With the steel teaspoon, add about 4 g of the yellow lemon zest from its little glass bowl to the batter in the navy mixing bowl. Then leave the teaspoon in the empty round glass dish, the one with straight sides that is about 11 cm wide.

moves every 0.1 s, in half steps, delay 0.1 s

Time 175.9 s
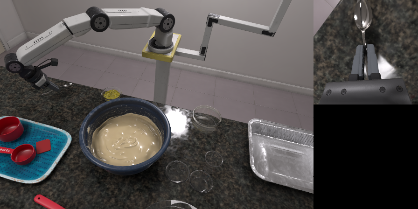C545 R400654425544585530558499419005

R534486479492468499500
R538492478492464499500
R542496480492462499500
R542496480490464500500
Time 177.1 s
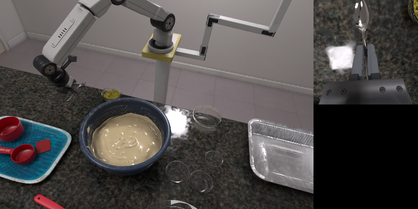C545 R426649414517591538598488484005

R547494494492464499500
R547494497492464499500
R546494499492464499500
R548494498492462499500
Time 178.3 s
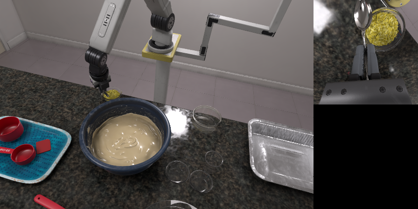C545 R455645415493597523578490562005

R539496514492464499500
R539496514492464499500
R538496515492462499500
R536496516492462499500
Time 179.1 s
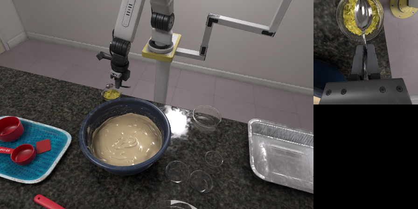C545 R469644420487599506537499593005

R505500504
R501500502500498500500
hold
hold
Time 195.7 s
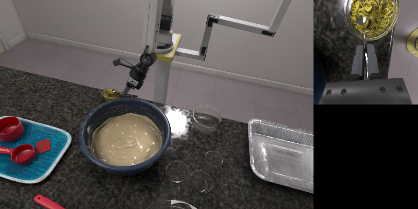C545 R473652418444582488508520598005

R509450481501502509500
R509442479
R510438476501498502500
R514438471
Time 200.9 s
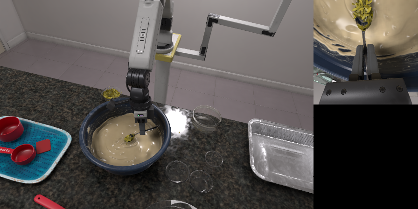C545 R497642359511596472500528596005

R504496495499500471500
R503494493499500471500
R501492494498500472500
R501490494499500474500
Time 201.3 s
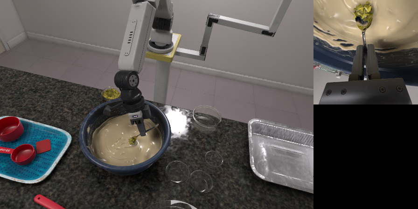C545 R498641357532590471506529596005

R499490496500500473500
R500490493499500471500
R498490494498500470500
R497490495500500468500
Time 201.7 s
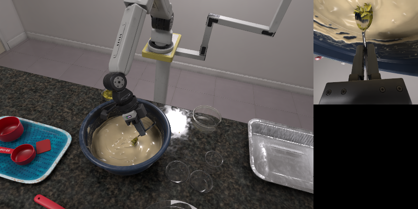C545 R498639356550581470512528595005

R492488496499500467500
R492488496497500465500
R492486496499500467500
R493484497500500476500
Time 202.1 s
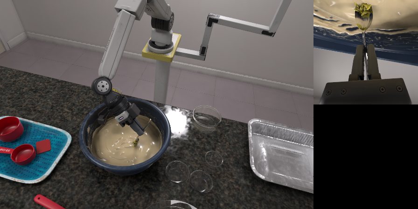C545 R496637355568567469518525595005

R498480497500500486500
R502474499
R503470500501500502500
R508468504501498512500
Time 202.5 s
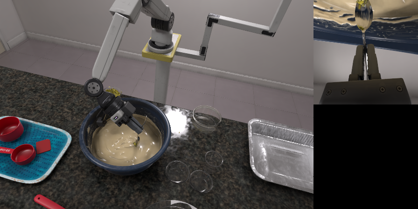C545 R496632355574560469521523595005

R516470508500496517500
R526470516500492524500
R532472521502490530500
R534472525503490535500
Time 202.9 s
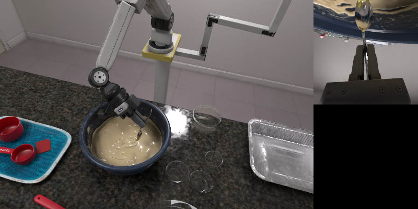C545 R500626357566570472514525596005

R534476525501490536500
R533478526501488536500
R533478526501488536500
R534478527502488538500
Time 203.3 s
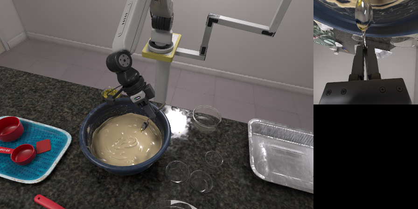C545 R506622362550584477501526597005

R535480529502488538500
R540486533501488533500
R550490536502486530500
R569498542500480527500
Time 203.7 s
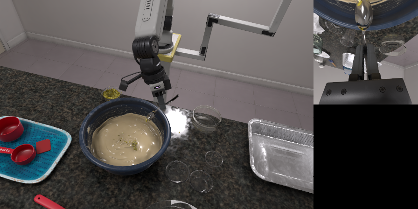C545 R515617369526595482485523596005

R586506545497476524500
R593512549497474520500
R593518549497476520500
R591528549495478518500
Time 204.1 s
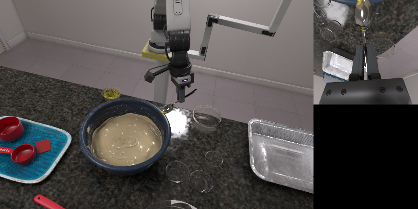C545 R530618377514598483467520592005

R589540547495480513500
R587548544494484509500
R584554543494486509500
R580554541494486509500
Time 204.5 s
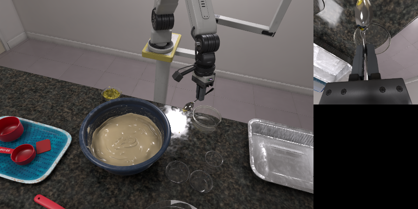C545 R549626387505598481452520586005

R575550537494488509500
R557538528495490506500
R535524519498494504500
R517510510
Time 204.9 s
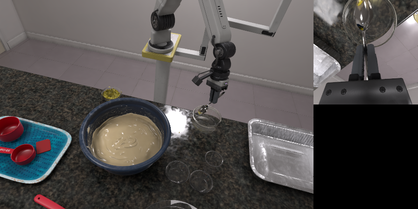C545 R564637394501597476443520580005

R507504503
hold
hold
hold
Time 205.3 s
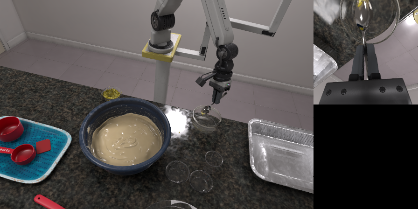C545 R566638395500597477443519580005

hold
R500506500504500495500
R500514500509500489500
R500522500513500484500
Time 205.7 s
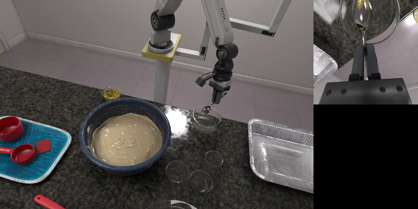C545 R566639395503598479443519580005

R502528499513500481500
R500534500511500485500
R500538500508500490500
R500538500
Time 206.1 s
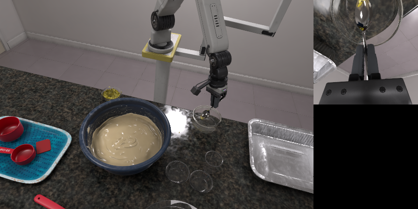C545 R566645395514598487446519582005

R500532500
R500526500
R500520500
R500512500
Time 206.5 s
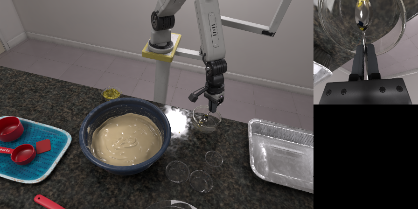C545 R566651395515598488446519582005

R500506500500500500515
hold
hold
hold
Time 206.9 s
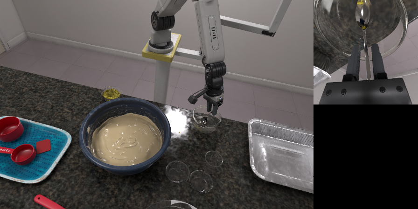C545 R566652395515598488446519582020

hold
hold
hold
R498486501
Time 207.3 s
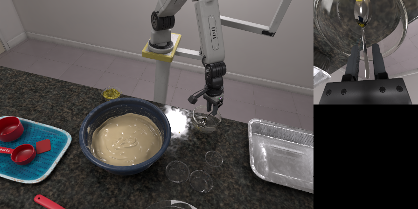C545 R566652395515598488446519582020

R497470502500500500503
R493454505
R493444507
R491442509499500506500
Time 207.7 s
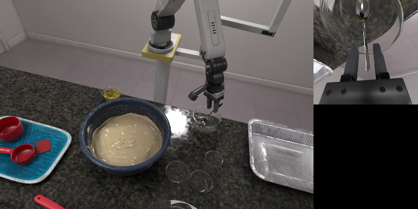C545 R565645396515598488446519582023

R488446511496498512505
R486456515494498519500
R484464516491498529504
R483470517489498532500
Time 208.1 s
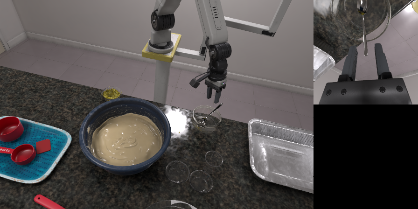C545 R563635399505599485443516581032

R483470517488498535503
R481470518488498535500
R481468518487498536504
R484470519488498535500
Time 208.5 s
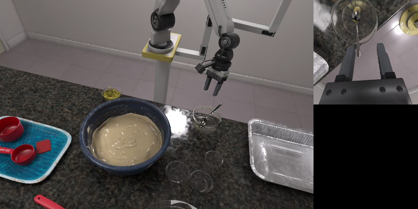C545 R559629402481595476439507579039

R485472518490498531500
R489478512492500523500
R492486506493500515500
R495494503
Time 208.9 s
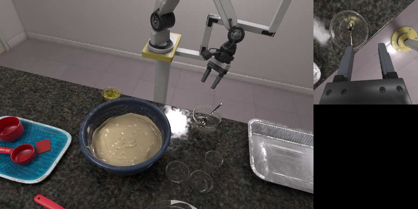C545 R556623405463588469438501578039

R498498501500500503500
hold
hold
hold
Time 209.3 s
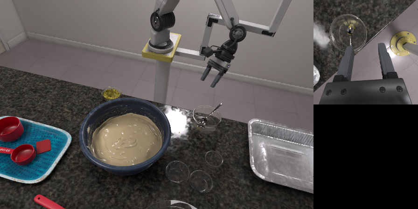C545 R556623405461586468438500578039

hold
hold
hold
hold
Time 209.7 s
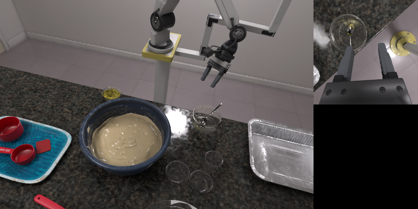C545 R556623405461586469438500578039

hold
hold
hold
hold
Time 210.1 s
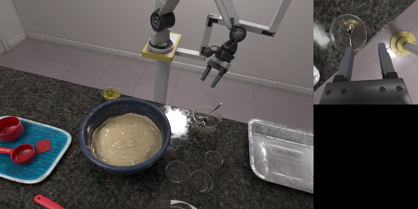C545 R556623405461587469438500578039

hold
hold
hold
hold
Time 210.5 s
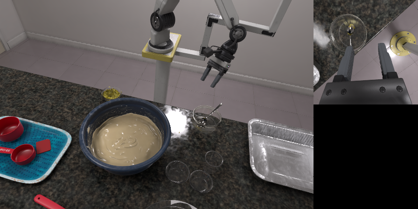C545 R556623405461587469438500578039

done
